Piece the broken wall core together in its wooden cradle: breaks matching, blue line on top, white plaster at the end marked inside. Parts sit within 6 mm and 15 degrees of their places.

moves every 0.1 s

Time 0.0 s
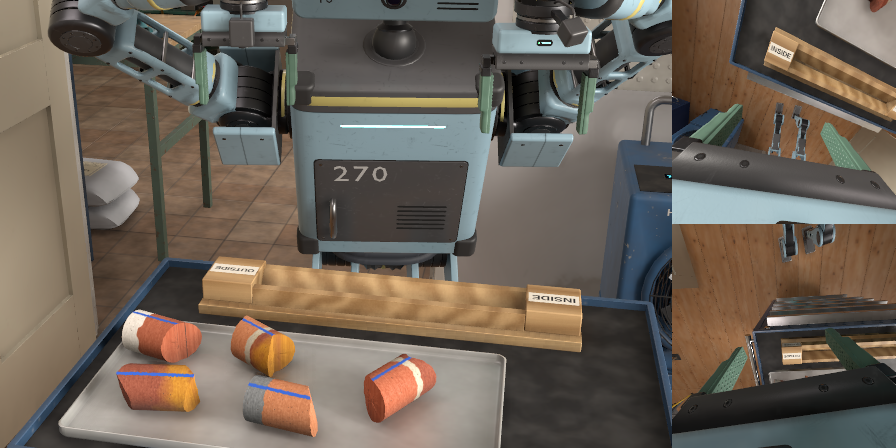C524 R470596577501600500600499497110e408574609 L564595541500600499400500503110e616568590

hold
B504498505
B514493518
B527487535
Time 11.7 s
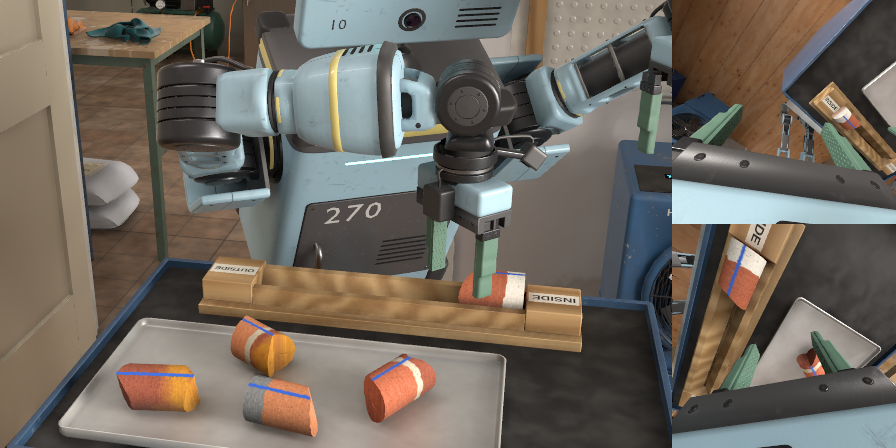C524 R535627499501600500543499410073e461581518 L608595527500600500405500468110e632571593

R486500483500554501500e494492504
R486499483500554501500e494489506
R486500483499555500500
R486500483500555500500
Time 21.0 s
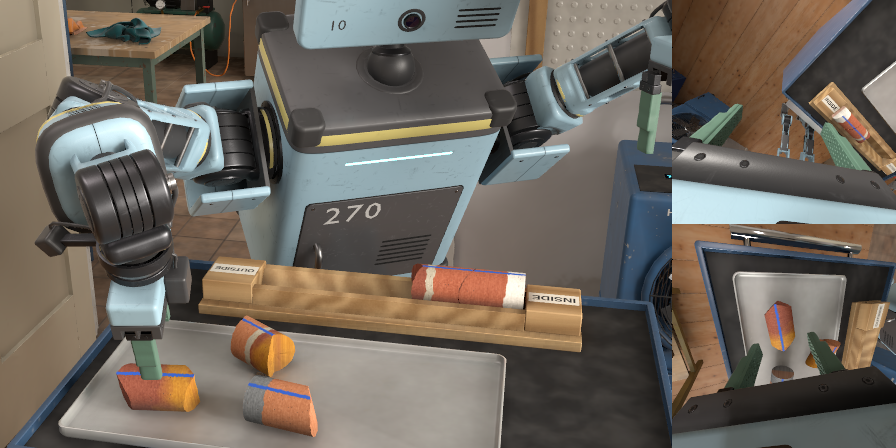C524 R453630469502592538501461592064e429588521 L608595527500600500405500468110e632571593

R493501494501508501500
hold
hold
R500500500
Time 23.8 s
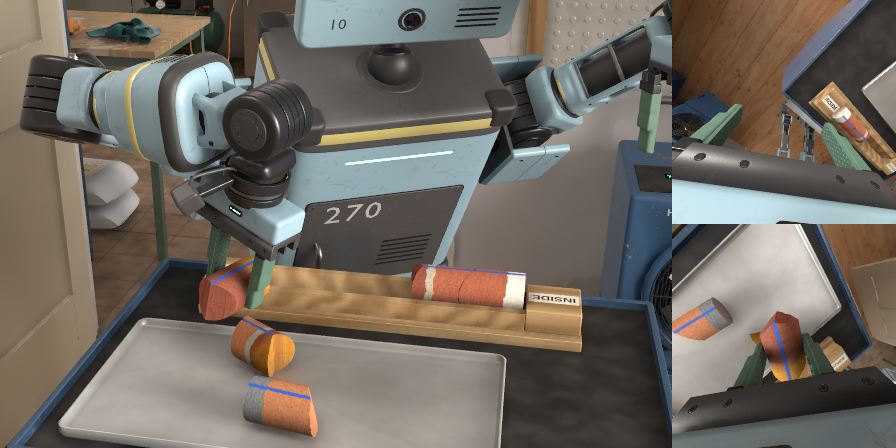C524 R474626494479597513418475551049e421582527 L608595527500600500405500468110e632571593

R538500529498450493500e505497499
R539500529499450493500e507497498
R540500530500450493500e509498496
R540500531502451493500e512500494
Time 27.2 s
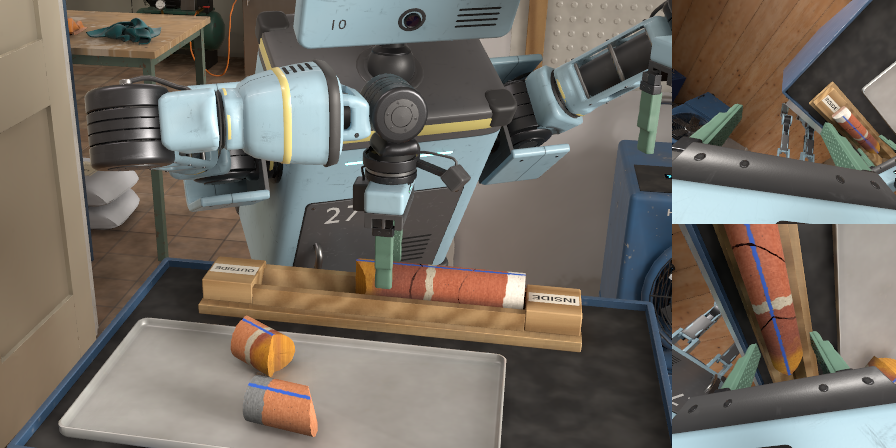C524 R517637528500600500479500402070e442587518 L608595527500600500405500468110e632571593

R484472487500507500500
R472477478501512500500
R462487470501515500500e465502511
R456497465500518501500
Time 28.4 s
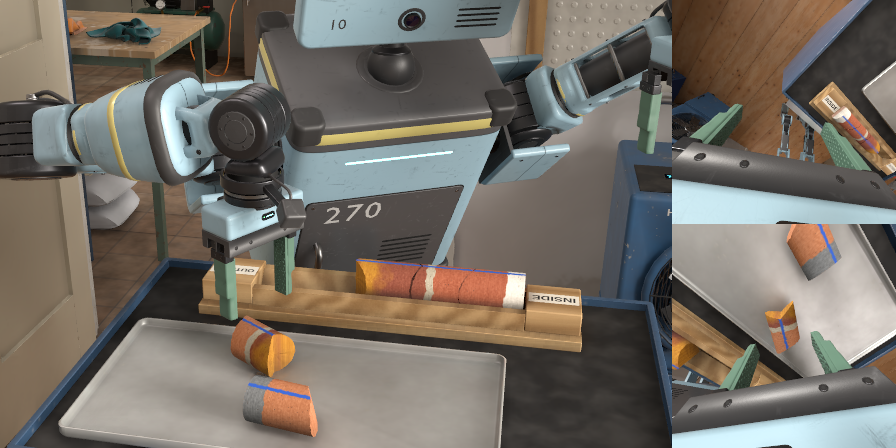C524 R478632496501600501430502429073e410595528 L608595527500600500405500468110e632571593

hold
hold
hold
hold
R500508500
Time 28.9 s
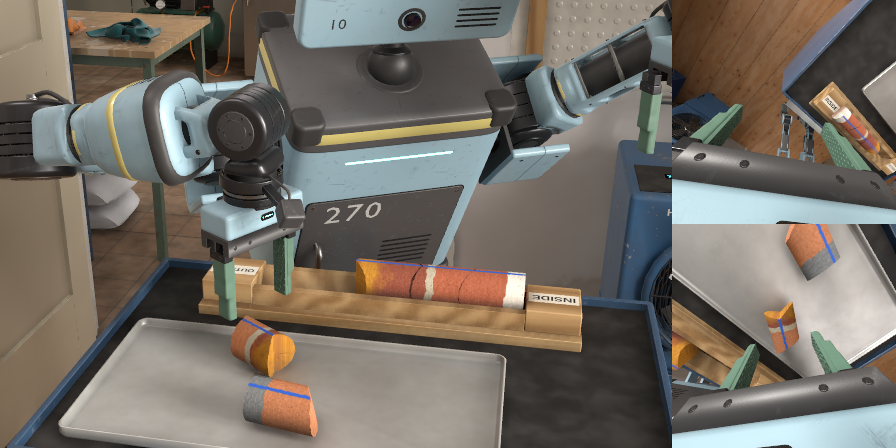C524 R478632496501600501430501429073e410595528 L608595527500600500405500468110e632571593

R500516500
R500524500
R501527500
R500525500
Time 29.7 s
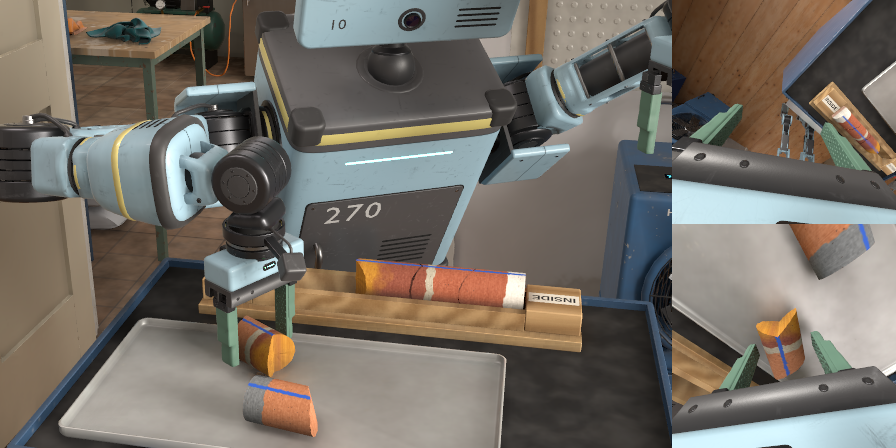C524 R478648496500600501430501429072e408601527 L608595527500600500405500468110e632571593

R500501500500500500460
R500500500500500500460
R500500500500500500490
R500500500500500500490
R500498500500500500490
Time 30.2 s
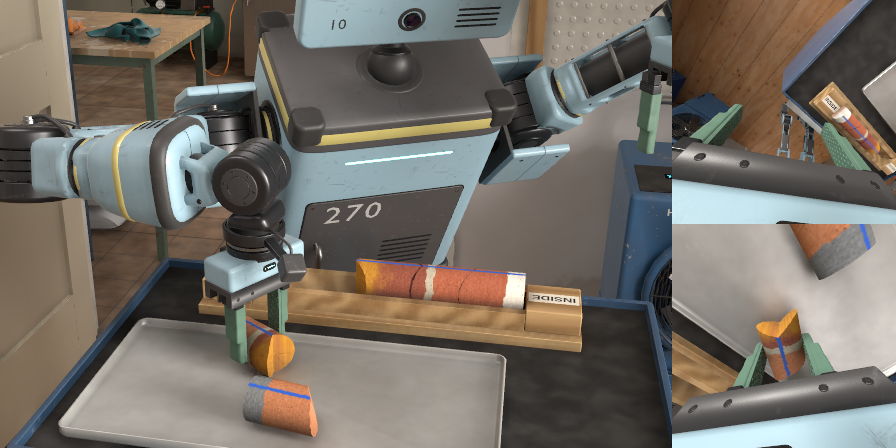C524 R478648496500600501430501429049e408601527 L608595527500600500405500468110e632571593

R500491500
R500480501e502489502
R502468503500499500500
R505459507500497500500
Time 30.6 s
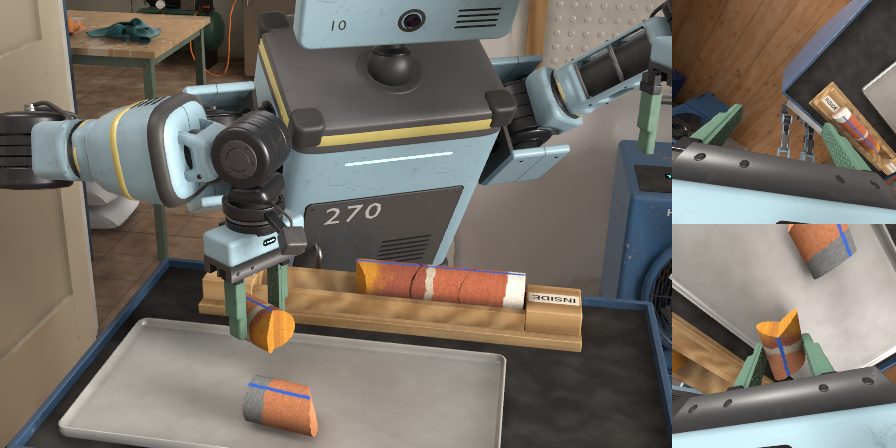C524 R478638497501600501431501428049e409598528 L608595527500600500405500468110e632572593

R513460519500491500500
R521468532500485500500
R528482545500479500500e512483498
R532494552500476500500
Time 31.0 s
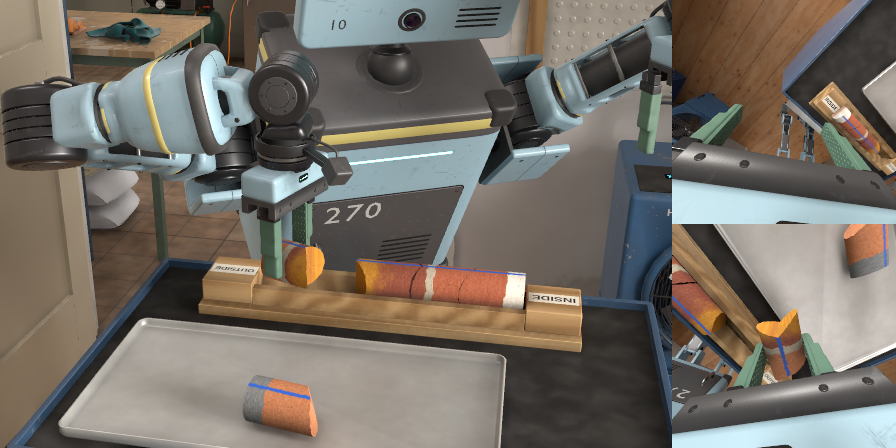C524 R488627513500600501451501413049e414591527 L608595527500600500405500468110e632571593

R532500552500476500500
R530503548501478500500
R522503535501484500500
R513502521501490499500
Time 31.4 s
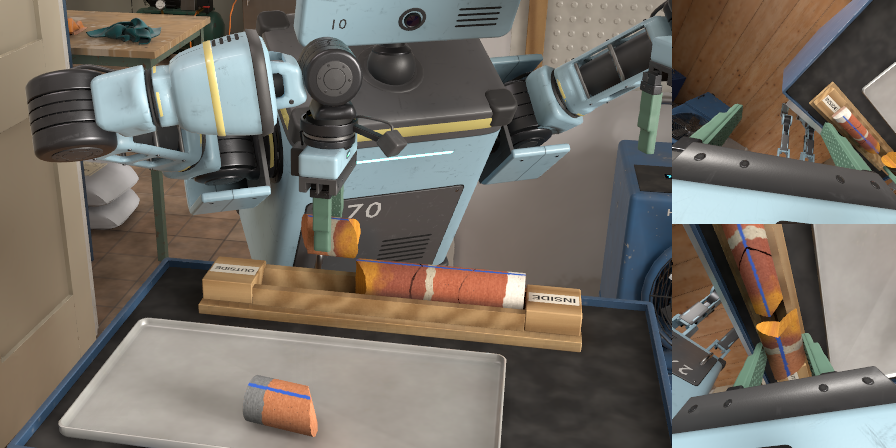C524 R499628531499600500477500403049e423586524 L608595527500600500405500468110e632571593

R506500510
hold
R501500500500500500500
hold
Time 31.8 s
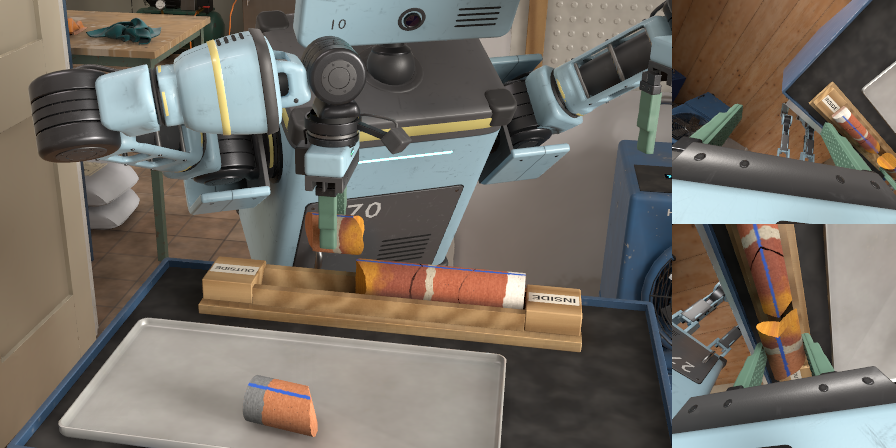C524 R500628532500600501480501402049e425586524 L608595527500600500405500468110e632571593

R500500500
R500503500
R500508500500500501500e500500500
R500516500e500502499
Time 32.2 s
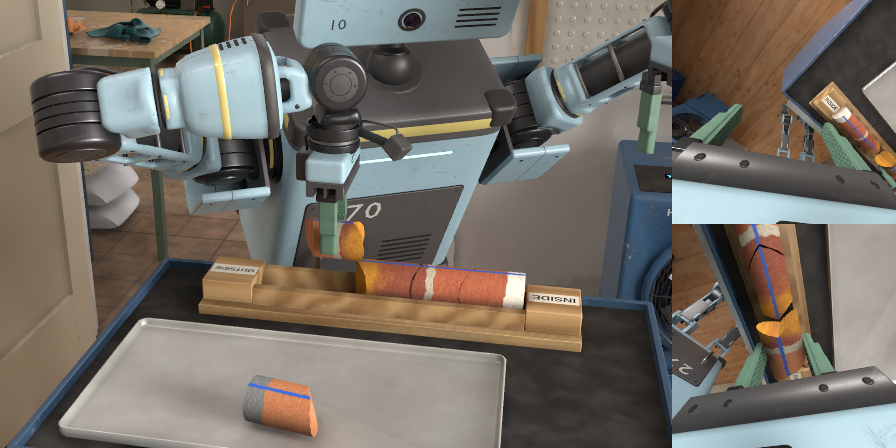C524 R500631532499600501480501402049e425586523 L608595527500600500405500468110e632571593

R500521500
R500523500
R500522500
R501516500
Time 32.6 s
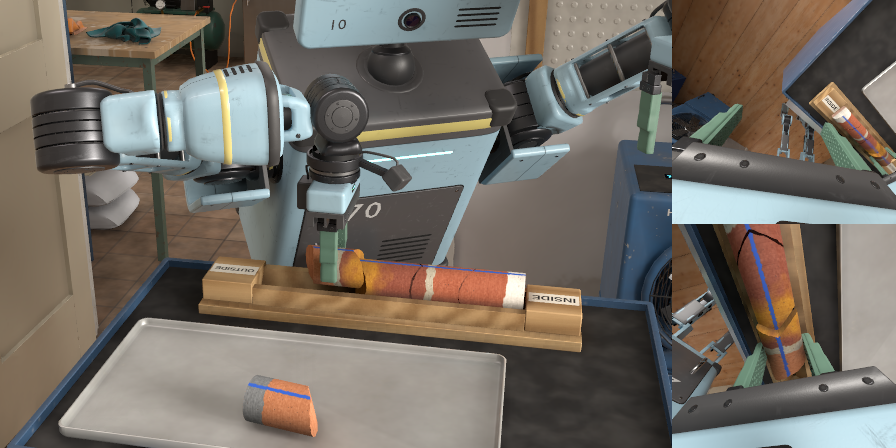C524 R500641532499600501479501402049e425590522 L608595527500600500405500468110e632571593

R502510500
R502505500
R501503500500500500521
hold
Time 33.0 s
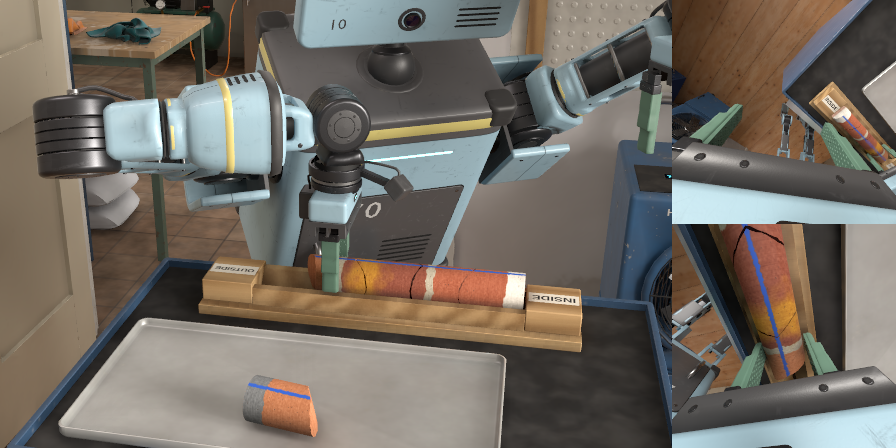C524 R501643532499600501479501402060e425591521 L608595527500600500405500468110e632571593

hold
hold
hold
hold
R500495500
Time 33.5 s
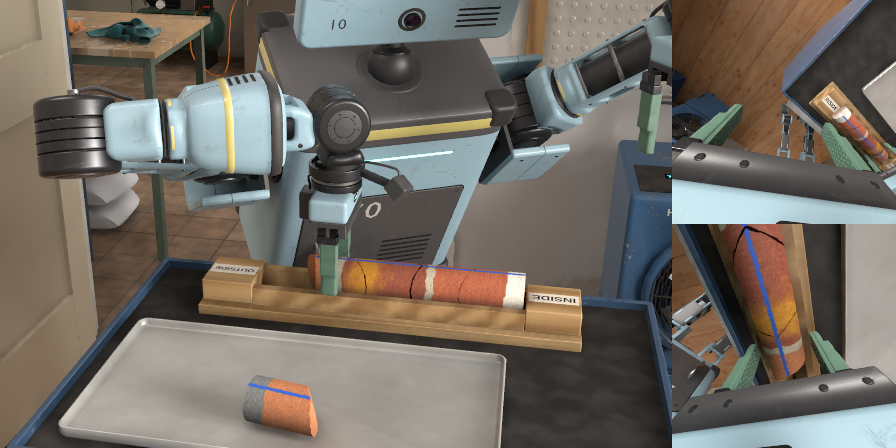C524 R501643532499600501479501402070e425591521 L608595527500600500405500468110e632571593

R500487500
R500476500
R500467500e500484507
R500462500e501482508
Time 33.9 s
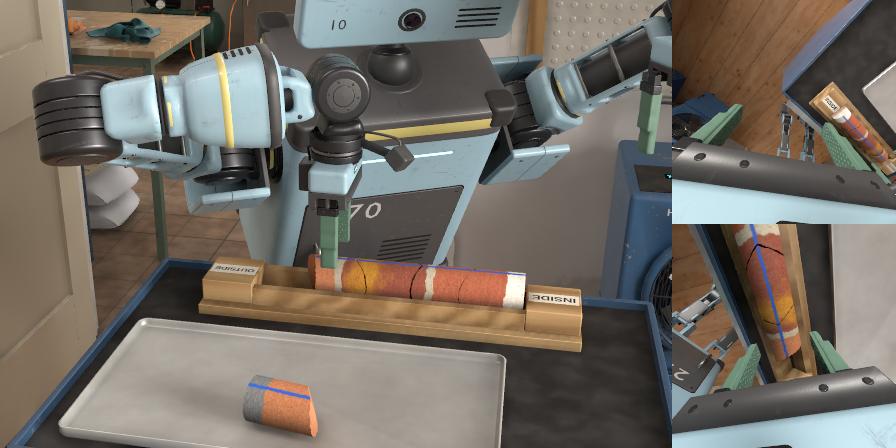C524 R501631532499600501480501402070e425587523 L608595527500600500405500468110e632571593

R500463500e502484507
R500473500
R500483500
R500492500
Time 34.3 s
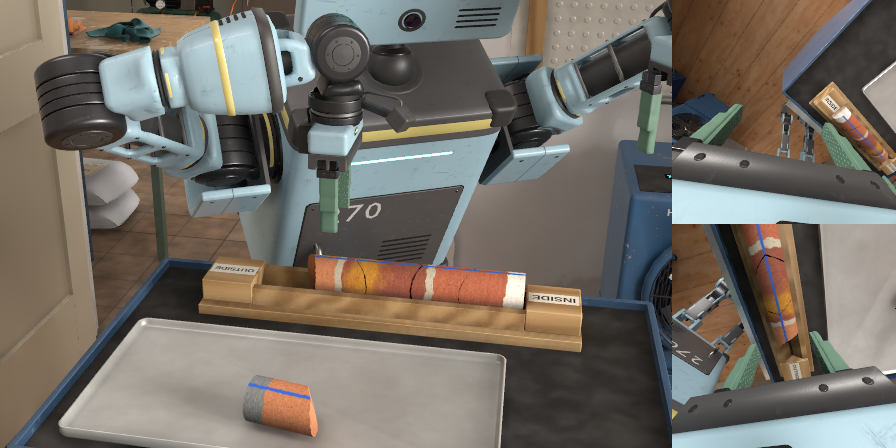C524 R501620532499600501480501402070e426582525 L608595527500600500405500468110e632571593

hold
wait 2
B501503500
B502509500
B505517500
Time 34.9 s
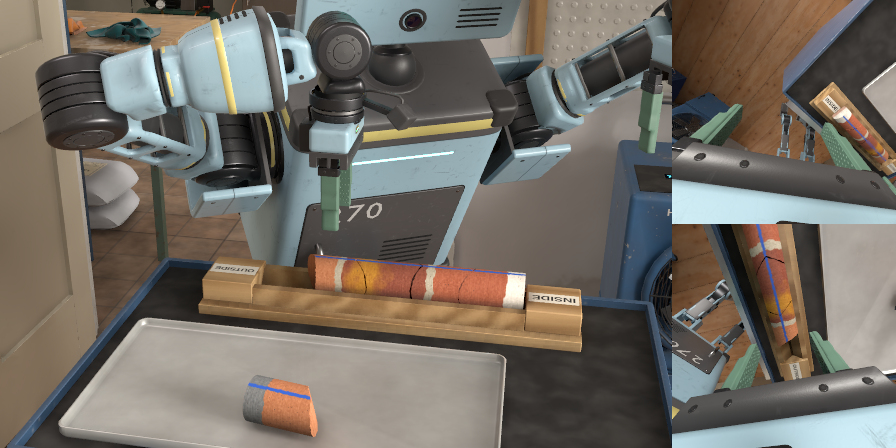C524 R501620532499600501480501402070e428582525 L609595527501600500405501468110e634571593

R503500500 B506521501
B506520501
B504513500
hold
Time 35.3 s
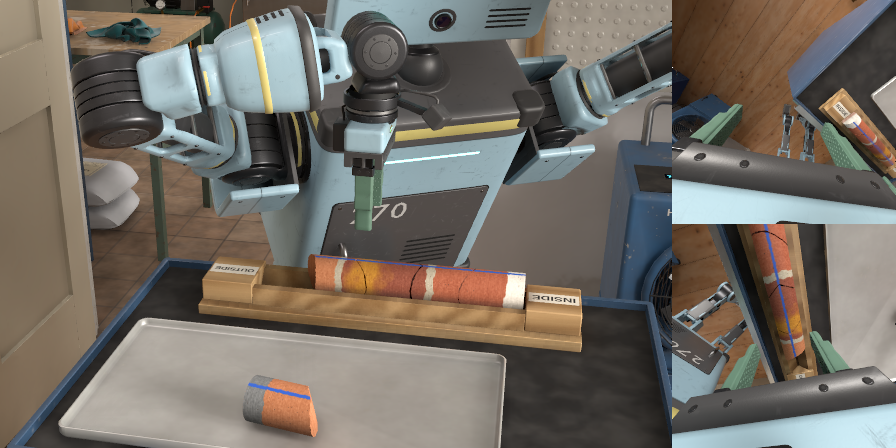C524 R511620532499600501480501402070e436582525 L618595528500600500405500468110e642571593

hold
hold
hold
hold
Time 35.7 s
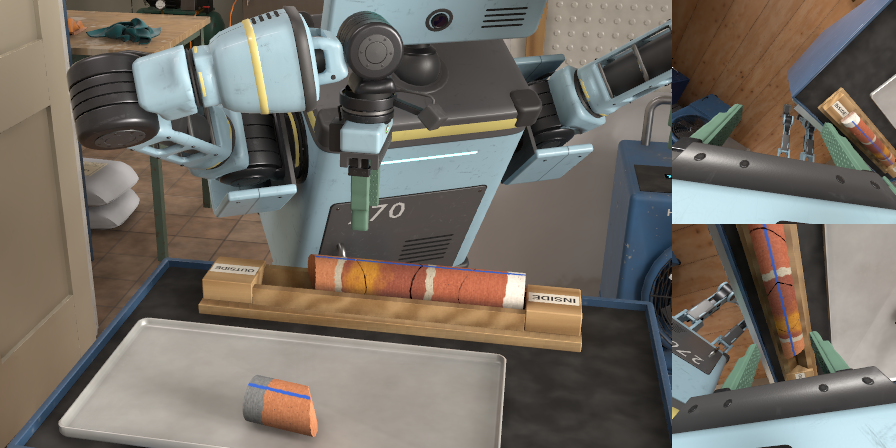C524 R510620532499600501480501402070e436582525 L617595528500600500405500468110e642571593

hold
hold
R497501492501501500494
R494503482503501499500
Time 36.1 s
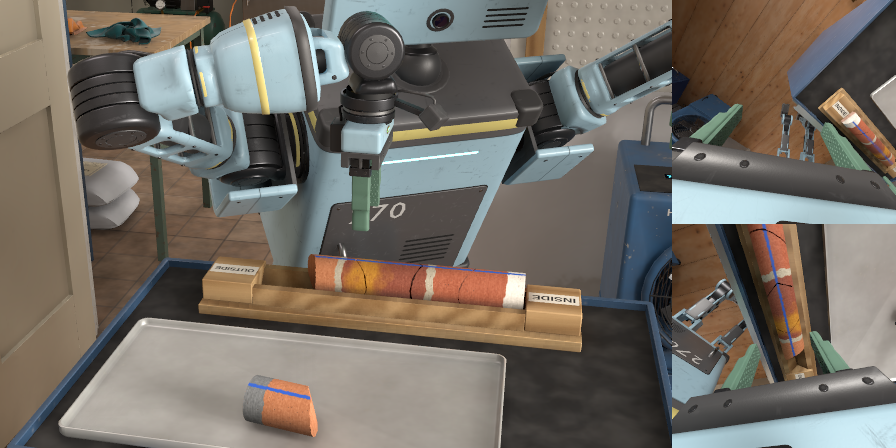C524 R510620531499600501479501402070e436582525 L618595528500600500405500468110e642571593

R488505467505502499500
R482507453507503498500
R478509444508504498500
R477510439508505498500e493516497
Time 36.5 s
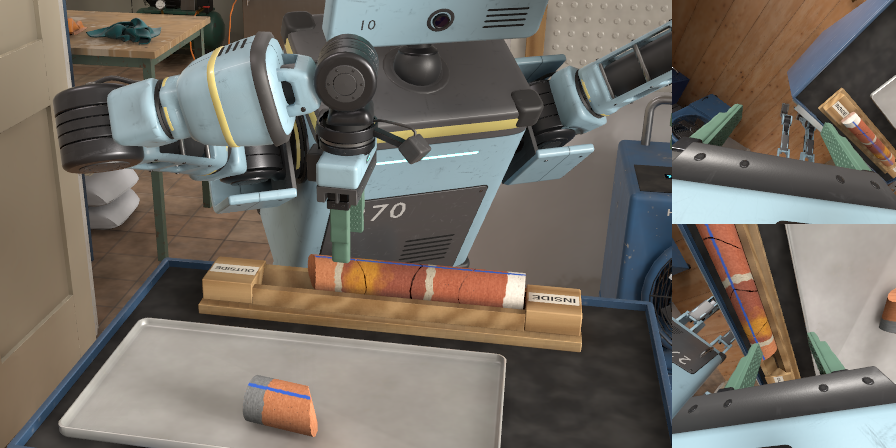C524 R503623513502599512475512404064e431591524 L618595528500600500405500468110e642571593

R477509437509505497500
R477509437509504497500
R479509441508504498500
R481508445507504498500e521499491
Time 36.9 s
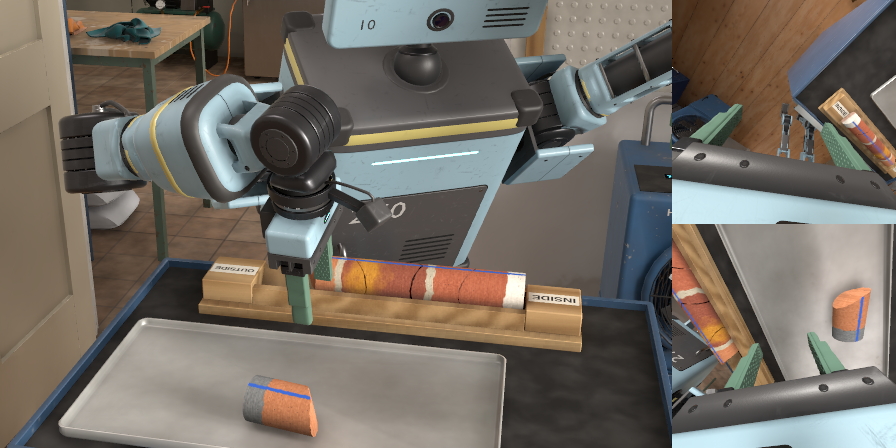C524 R494626489507597524471525408064e433596520 L618595528500600500405500468110e642571593

R483507452506503498500e524497492
R486504461504503498500e526497491
R489505465504503498500e532497490
R490503469503502499500
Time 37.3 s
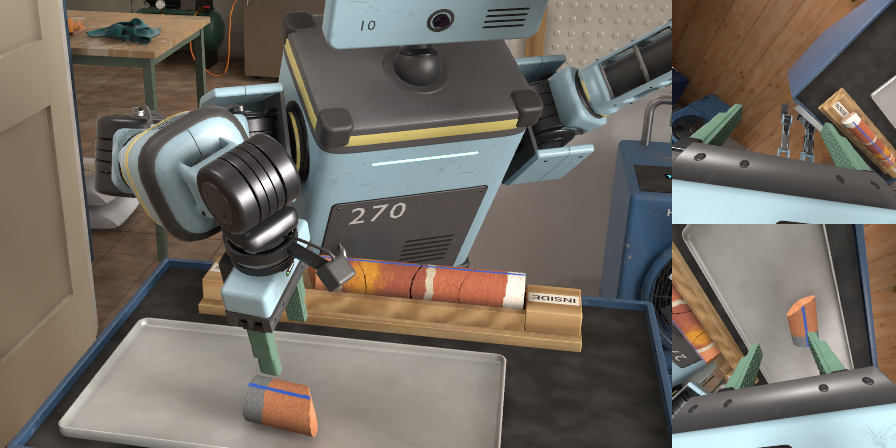C524 R487629468513593533467536413064e445595516 L618595528500600500405500468110e642571593

R493503475503501499500e538501492
R496502484e531498495
R499499492
R500499498
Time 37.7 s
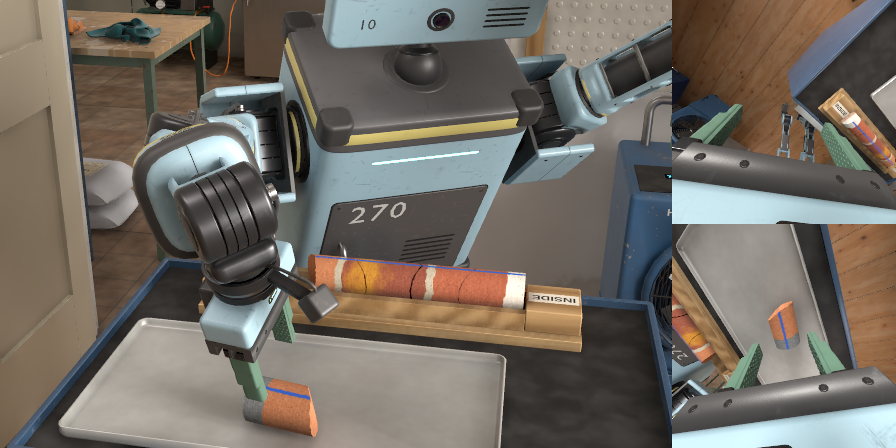C524 R484630460515592535466538414064e458595514 L618595527500600500405500468110e642571593

hold
hold
R502508503
R503518507500501500500
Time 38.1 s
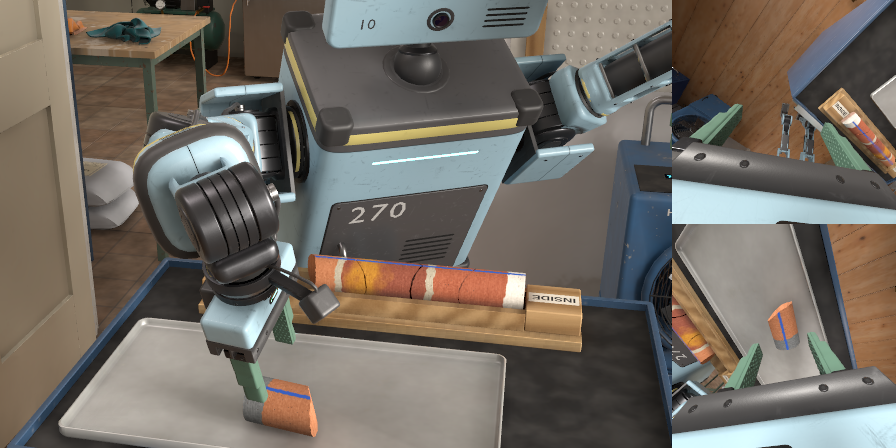C524 R485631461514593535466538414064e456595514 L618595528500600500405500468110e642571593

R503526510
R503529511
R504527510
R504521509
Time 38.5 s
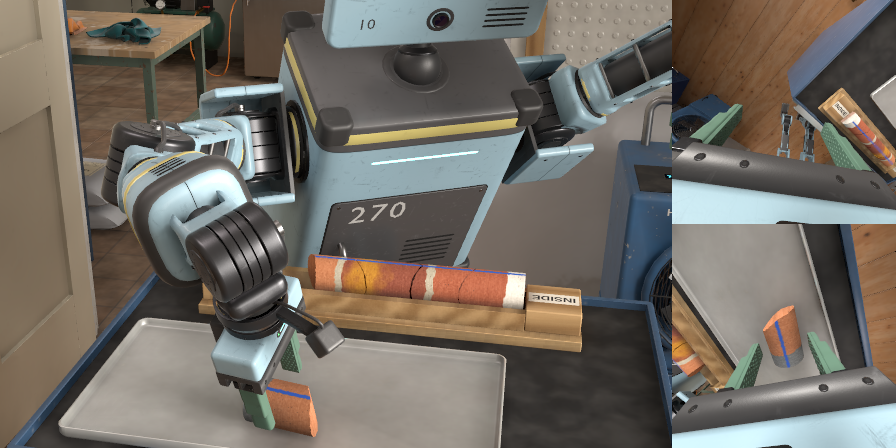C524 R486643465515593535465538414064e446599515 L618595528500600500405500468110e642571593

R502514506
R501507503500500500460
R500503501500500500460
R500501500500500500460
